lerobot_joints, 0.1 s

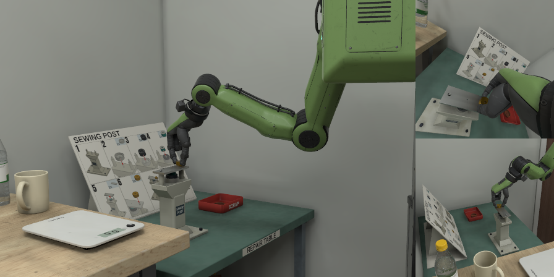R joints 9 25 110 -91 44, 504 -340 994, 1 0 -100, 75 -66 0, 9, tips 17 31 124, 16 66 126, 7 44 68, -10 42 61. Torso joints 840. Base. Camera 162 1093 1265, 18 -97 -14, -98 -18 -2
{"j1.pos": 9.4, "j2.pos": 24.7, "j3.pos": 109.6, "j4.pos": -90.9, "j5.pos": 43.7, "grip.pos": 10, "thumb_x.pos": 16.7, "thumb_y.pos": 30.8, "thumb_z.pos": 124.1, "index_x.pos": 16.3, "index_y.pos": 65.6, "index_z.pos": 125.7, "middle_x.pos": 6.8, "middle_y.pos": 44.4, "middle_z.pos": 68.5, "ring_x.pos": -9.9, "ring_y.pos": 41.7, "ring_z.pos": 60.9, "t1.pos": 840.1, "forward.pos": 0.0, "left.pos": 0.0, "turn_left.pos": 0.0}

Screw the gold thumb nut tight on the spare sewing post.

{"j1.pos": 9.4, "j2.pos": 24.9, "j3.pos": 109.6, "j4.pos": -91.3, "j5.pos": 43.9, "grip.pos": 18, "thumb_x.pos": 17.5, "thumb_y.pos": 25.2, "thumb_z.pos": 124.1, "index_x.pos": 14.0, "index_y.pos": 69.3, "index_z.pos": 125.5, "middle_x.pos": 6.9, "middle_y.pos": 44.4, "middle_z.pos": 68.2, "ring_x.pos": -9.8, "ring_y.pos": 41.7, "ring_z.pos": 60.2, "t1.pos": 840.2, "forward.pos": -0.2, "left.pos": 0.0, "turn_left.pos": -0.1}
